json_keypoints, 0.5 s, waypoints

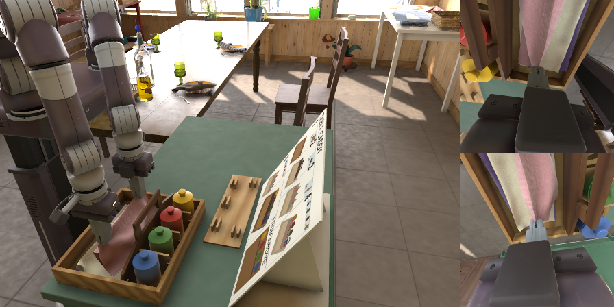R 325 -382 950, 0 0 -100, 100 -4 0, 2. L 330 -209 949, 0 -1 -100, -100 1 0, 2. Base. Camera 760 -899 1538, -20 83 -52, 97 22 -2
{"right": {"points": [324.8, -382.6, 1070.4, 313.9, -382.0, 950.4, 335.8, -382.8, 950.4]}, "left": {"points": [329.7, -207.2, 1069.4, 319.1, -208.8, 949.3, 341.0, -209.1, 949.4]}, "base": [0.0, 0.0, 0.000]}

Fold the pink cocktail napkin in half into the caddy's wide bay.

{"right": {"points": [297.6, -376.5, 1048.4, 287.6, -376.1, 928.4, 307.6, -376.8, 928.4]}, "left": {"points": [301.5, -201.6, 1046.8, 291.7, -203.2, 926.8, 311.7, -203.5, 926.8]}}
